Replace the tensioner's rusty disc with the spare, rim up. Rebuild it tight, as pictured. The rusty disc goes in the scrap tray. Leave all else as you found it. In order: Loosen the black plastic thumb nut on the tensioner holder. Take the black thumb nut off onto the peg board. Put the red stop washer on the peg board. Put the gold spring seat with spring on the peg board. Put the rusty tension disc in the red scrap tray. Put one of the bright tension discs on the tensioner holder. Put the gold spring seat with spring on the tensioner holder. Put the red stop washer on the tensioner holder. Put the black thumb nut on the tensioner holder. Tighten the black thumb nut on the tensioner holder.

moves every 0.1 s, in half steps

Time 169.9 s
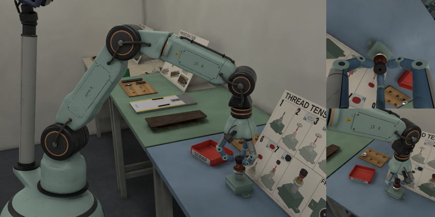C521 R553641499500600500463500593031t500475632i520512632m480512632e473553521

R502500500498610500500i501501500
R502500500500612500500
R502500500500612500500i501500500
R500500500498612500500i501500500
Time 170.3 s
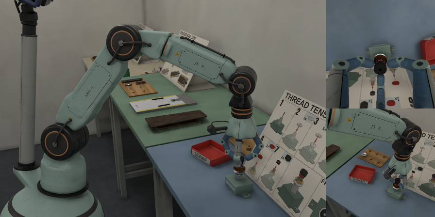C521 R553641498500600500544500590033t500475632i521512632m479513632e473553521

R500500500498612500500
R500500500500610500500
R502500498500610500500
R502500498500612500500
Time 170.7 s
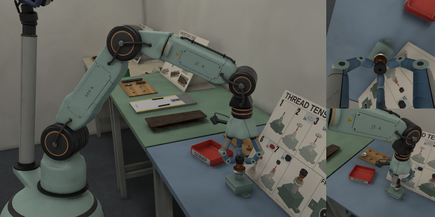C521 R553641498500600500596500529033t500475632i522512632m479513632e474553521

R500500498498612500500
R500500500498612500500
R500500500500612500500
R500500500500612500500
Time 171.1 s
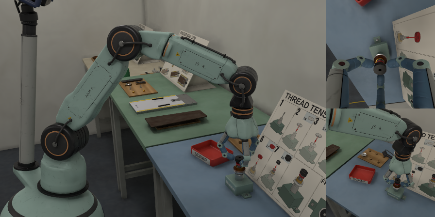C521 R553641498500600500585500448034t500475632i522512632m479513632e474553521

R498500498498610500500
R498500500498610500500
R500500500498610498500
R500500500498612498500
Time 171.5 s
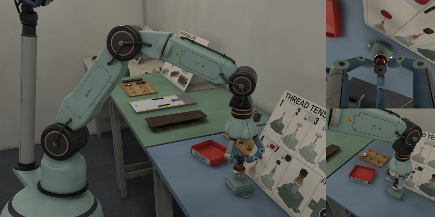C521 R553641498500600500519500402034t500475632i522512632m479513632e474553521

R498500500500612500500
R498500500500610500500
R500500500498608500500
R500500500498610500500
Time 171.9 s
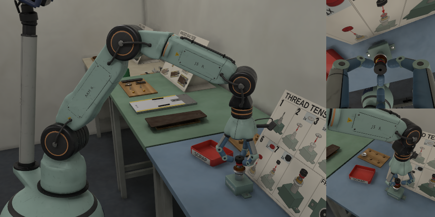C521 R553641498500600500441500420034t500475632i522512632m479513632e473553521

R500500500498610500500
R500500500498612498500t500505500i496498500m504497500
R500500502498608498500
R498498502500602500500i496498500m504497500
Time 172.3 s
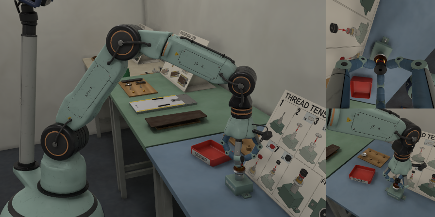C521 R553641498500600500401500489026t500479632i519511633m482510632e473553521

R500500500500564500500t500503500i496497500m504498500
R500500498500526500500t500498500i496497500m504498500
Rt500499500i499500500m501499500
Rt500502498i497499497m504497497
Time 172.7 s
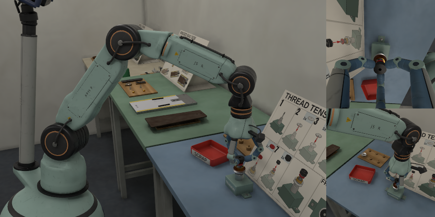C521 R553641498500600500400500509024t500478633i517509633m483510633e473553521

R500502500500492500500t500506497i493497495m507496495
R500500500500454500500t500507496i492495494m509494493
R502498500500412500500t500506497m509495494
R502498500502392500500t500505497i494496496m508496495
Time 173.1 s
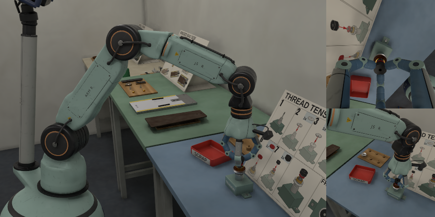C521 R553641498500600500406500466022t500480632i516509632m484509632e473553521

R502498500502390500500i493495496m508495495
R502498500500390500500
R502498500500388500500
R502498500502388500500
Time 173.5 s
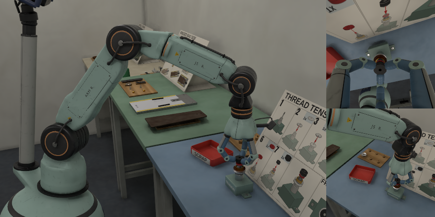C521 R553641498500600500462500408021t500480632i515510632m483509632e473553521

R500498500502390500500
R500498500500390500500
R500498502500390500500
R500498502502388502500
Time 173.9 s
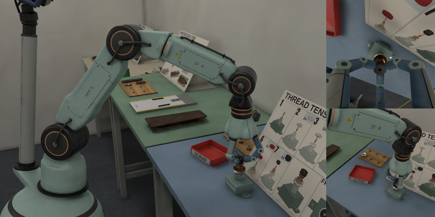C521 R553641498500600500542500409021t500480632i515510632m483509632e473553521

R500498502502390502500
R500498502500390500500
R500498502500390500500
R500498500502390500500
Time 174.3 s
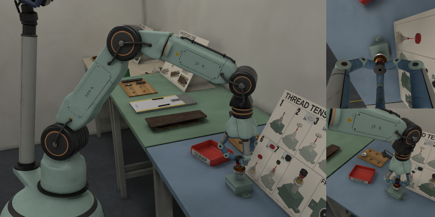C521 R553641498500600500596500470021t500480632i515509632m483509632e474553521

R500498500502390500500i495494496
R498498500500392500500
R498498500500390500500
R498498500500390500500
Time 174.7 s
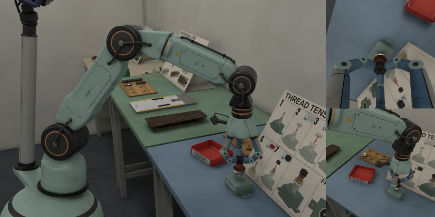C521 R553641498500600500587500549021t500480632i516509632m484509632e473553521

R498498500500390500500
R498498500500388502500
R498498500502394502500
R500498500502410500500
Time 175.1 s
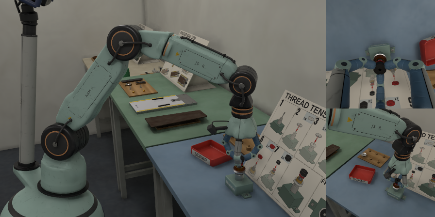C521 R553641499500600500533500594021t500480632i516509632m484509632e473553521

R500498498500434500500
R500496498500444500500
R500498500500448500500
R500498500500466500500
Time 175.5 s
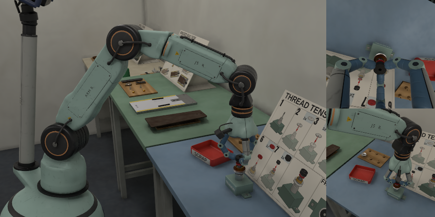C521 R553640498500600500488500599021t500480632i516508632m484509632e473553521

hold
Rt500505498i495496496m506495496
Rt500504498i496497497m505496497
hold
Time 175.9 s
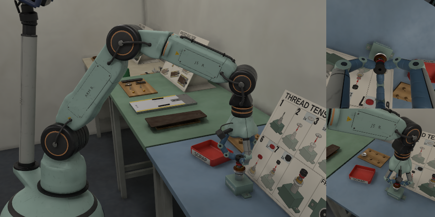C521 R553640499500600500483500599022t500479632i516508632m484509632e473553521

Rt500504498
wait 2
R500490500
R498478502
R501474520
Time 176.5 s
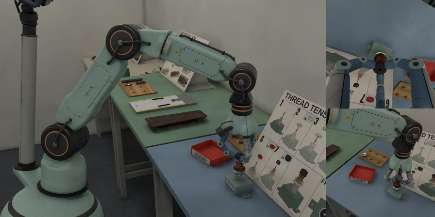C521 R553638499500600500483500599022t500479632i516508632m484508632e473552521

R504476542
R505484569
R508492587
R510502596
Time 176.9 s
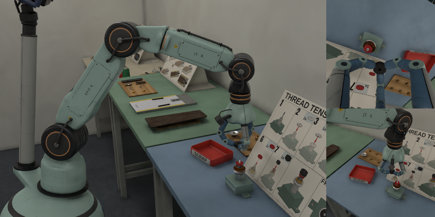C521 R554634512500600500483500599022t500479632i516508632m484508632e471551526

R515510599
R520516596
R526516595
R531518591
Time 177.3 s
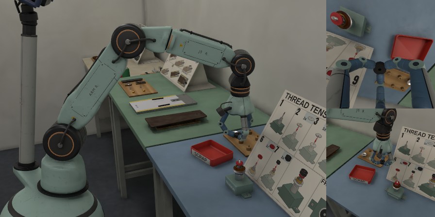C521 R558637533500600500483500599022t500479632i516508632m484508632e474555533

R539520588
R551520579t500505497i496496497m505495497
R562520572t500506497i495496497m506495496
R575522561i494495496m506494496
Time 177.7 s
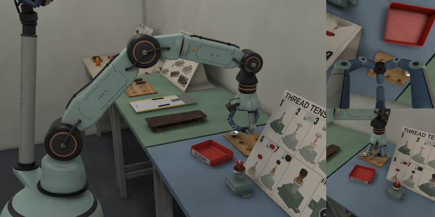C521 R569641551499600500483500599021t500479632i516508632m484508632e485565539

R583522549
R576526536t500507496
R565528524
R548526514
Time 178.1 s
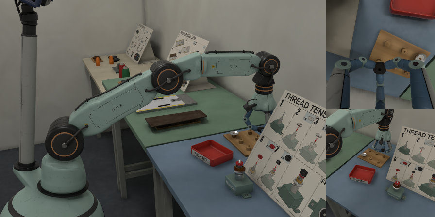C521 R585646560499600500483500599021t500479632i516508632m484508632e501590542

R528524508
R513518503
Rt500506497i495496497m505496497
Rt500505497i497497498m504497497
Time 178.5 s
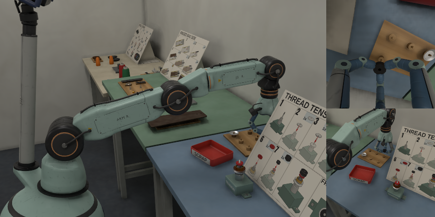C521 R589650561500600500483500599021t500479632i516508632m484508632e506605542

hold
hold
hold
hold
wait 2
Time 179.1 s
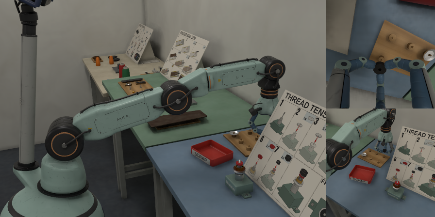C521 R589650561500600500483500599022t500479632i516508632m484508632e506604542

R503510503e502520502
R504522509e503528505
R504532509m503496498e499504506
R504530507
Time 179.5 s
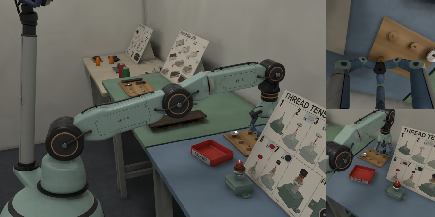C521 R589654562500600500483500599022t500479632i516508632m484508632e506607543

R501522504
R500518502
R500512500500500498500
R500512500
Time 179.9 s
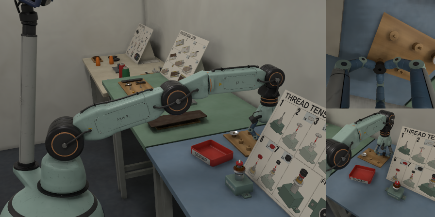C521 R590658562500600500483500599022t500479632i516508632m484508632e505604544

R500506500
R502504500
hold
hold
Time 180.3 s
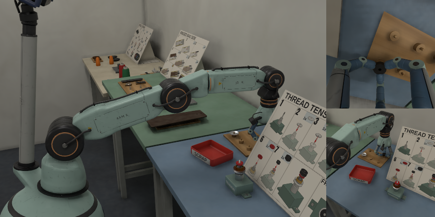C521 R590659563500600500483500599022t500479632i516508632m484508632e505603544

Rt500504498i498498499m503497499
Rt500501499i499499499m501499499
Rt500499500i501500500m499500500
Rt500497500i503501500m497501500
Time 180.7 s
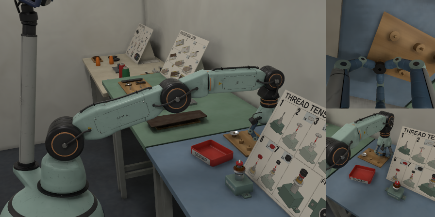C521 R590659562500600500483500599023t500479632i517509632m484509632e505603544

Rt500495500i504502500m496502500
Rt500495500i505504500m494504500
Rt500498500m496503500
hold
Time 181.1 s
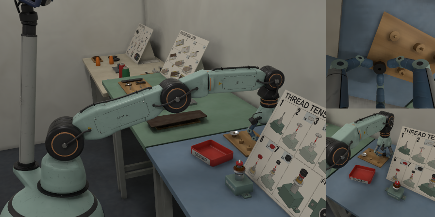C521 R590659562500600500483500599035t500473632i522512632m478512632e505603544

hold
Rm500501500
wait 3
R500488500
R498476498
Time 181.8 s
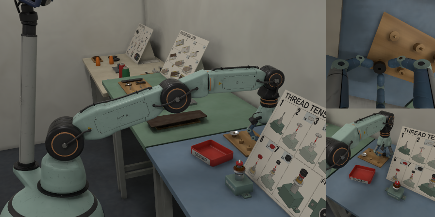C521 R590659562500600500483500599036t500474632i523513632m478513632e505604544

R491458496t500502500i497498499m503498499
R482444494t500503500i497499500m502498500
R467450489t500502499i497498499m503498499
R453466482t500501501i499500501m501500501
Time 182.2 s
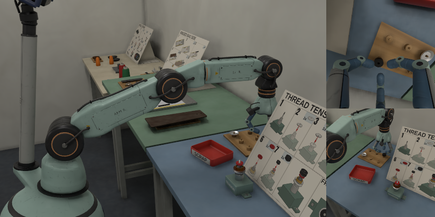C521 R587650561500600500483500599031t500476632i520512632m480512632e501591543

R444474478t500501500i498499499m503499499
R435474468t500499500i500500501m500500501
R423474452t500501500
R422474436
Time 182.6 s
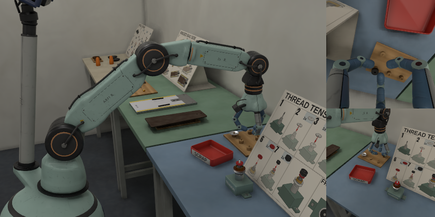C521 R572643554501600500483500599029t500476632i520511632m481511632e487568540

R429474424
R446476416
R459476411
R468480405
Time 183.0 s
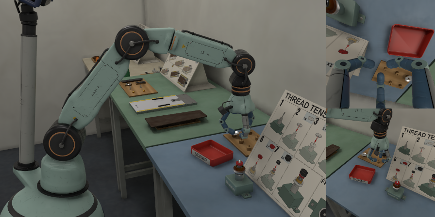C521 R559638536501600500483500599029t500478632i520512633m481511633e474555534

R475484401
R481488398
R485492399
R488498402
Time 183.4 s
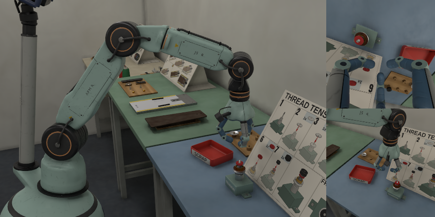C521 R555635517501600500483500599029t500478632i520512633m481511633e471551527

R493502415
R495504435
R498504457
R499502478
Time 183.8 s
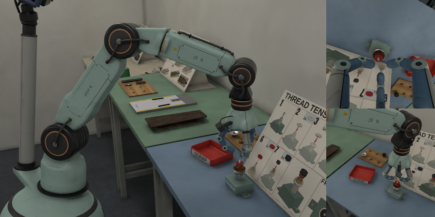C521 R553635499500600500483500599029t500478632i520512633m481511633e472552522

R500500492
hold
hold
R500500500
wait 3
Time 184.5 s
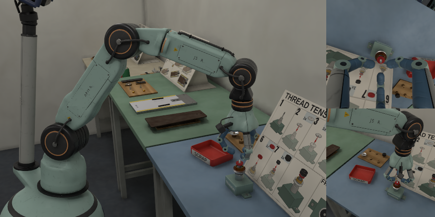C521 R553635498500600500483500599029t500478632i520512633m481511633e472552521

R500508500
R498516502500500502500
R498526502
R500532500
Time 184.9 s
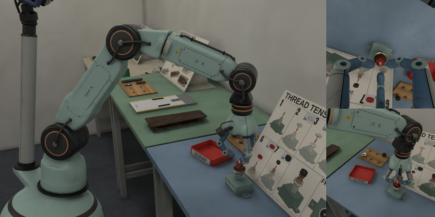C521 R553640498499600500483500599029t500478632i520512633m481511633e473553521

R500528500
R498520500
hold
R500502500
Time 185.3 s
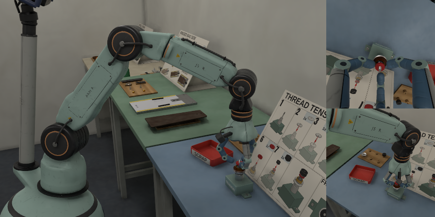C521 R553643499500600500483500599029t500478632i520512633m481511633e474553521

hold
Rt500505500i496497500m505497500
hold
Ri495497500m505497500
Rt500503500i495498500m505497500
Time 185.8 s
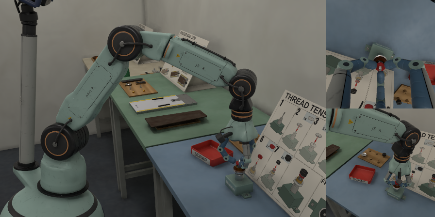C521 R553643499500600500483500599019t500482632i515509633m486508633e474554521

Rt500503500i495498500m505497500
Rt500499500i495497500m500500499
Rt500500499i498499498m503498498
Rt500503498i495497496m506497496
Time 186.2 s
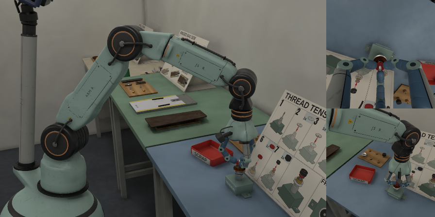C521 R553643499500600500483500599016t500482632i513507633m487507633e474553521

Ri496498496
Rm505497497
Rt500504498m506497497
Rt500504497i495497496m506496496
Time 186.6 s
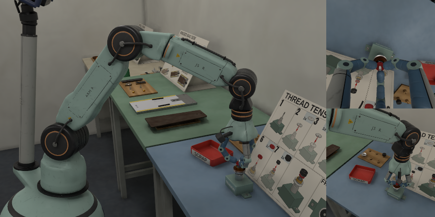C521 R553643498500600500483500599015t500482632i513507632m487507633e474553521

Rt500505497i494496496m507496495
R500498500m508495495
R500488500m507495495
R500478500i494497496m506496496
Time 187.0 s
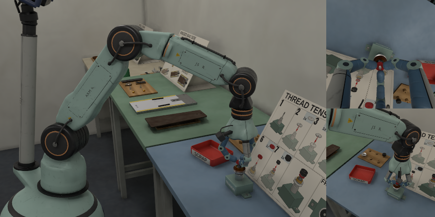C521 R553641499499600500483500599015t500482632i513507632m487507633e474553521

R500470500t500504498i495497497
R503466514
R505466540
R509478568
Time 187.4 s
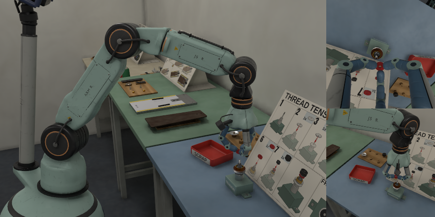C521 R554634504500600500483500599015t500482633i513507632m487507633e472552523

R513494593
R517508603
R522516604
R524522603t500504497m505496496
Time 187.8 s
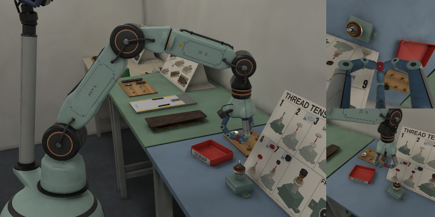C521 R557636523499600499483501599015t500482633i513507632m487507633e473553530

R526526603t500505497m506496496
R535526599i496497497m505496496
R544526594i495497497m506496496
R546530586t500506496i494496496m507495495
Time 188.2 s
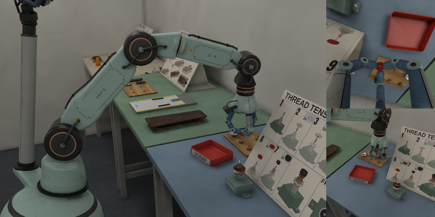C521 R566642548499600500483500599015t500482633i513507632m487507633e481561537

R545536570i493496495m508495495
R536536549
R521532528502500498500
R509520510i495496496m507495495
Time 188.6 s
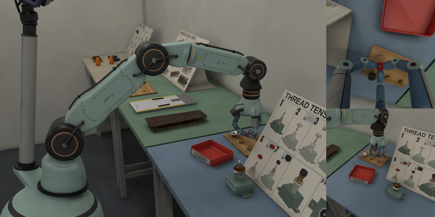C521 R572649557499600500483500599015t500482632i513507632m487507633e488570542

Rt500504497i496497497m505496496
hold
hold
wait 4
R502510502
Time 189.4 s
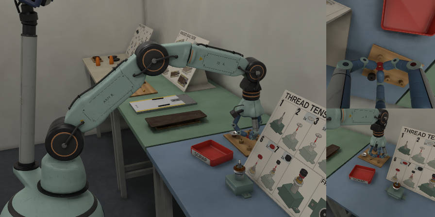C521 R572649557500600500483500599015t500482632i513507632m487507633e489571542

R503522503
R503534503
R500538502
R500530502t500505497i497497498
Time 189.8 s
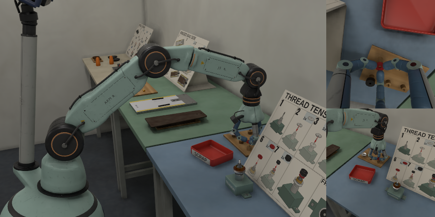C521 R573655557500600500483500599015t500482632i513507632m487507633e490573542

R500516500
R500512500
R500510500
R500506500
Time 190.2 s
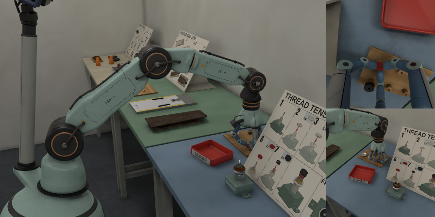C521 R573659557500600500483500599015t500482632i513507632m487507633e491574543

hold
hold
Rt500504497i498498498m504497497
Rt500501499i499499499m501499499
Rt500499500i501501500m499501500
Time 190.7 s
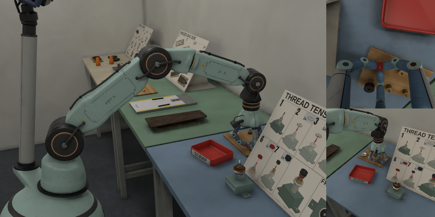C521 R573659557500600500483500599015t500482632i513507632m487507633e491574543

Rt500496500i503502500m497502500
Rt500494500i505503500m495503500
Rt500496500i506504500m494504500
hold
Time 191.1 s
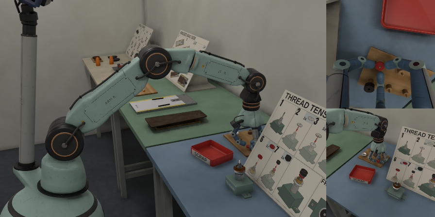C521 R573659557500600500483500599026t500477632i517510632m483510633e491574543

hold
hold
hold
hold
R500490500
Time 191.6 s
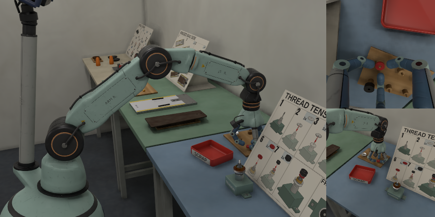C521 R573659557500600500483500599030t500477632i520512632m480512633e491574543

R500478500
R498458498
R492440492t500499501i501500501m499500500
R470440470
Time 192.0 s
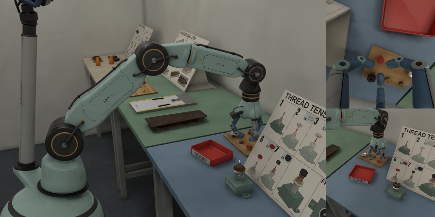C521 R572649556500600500483500599031t500476633i520512633m480512633e488570542

R449448446i501500500
R442456427
R446464418
R458470413
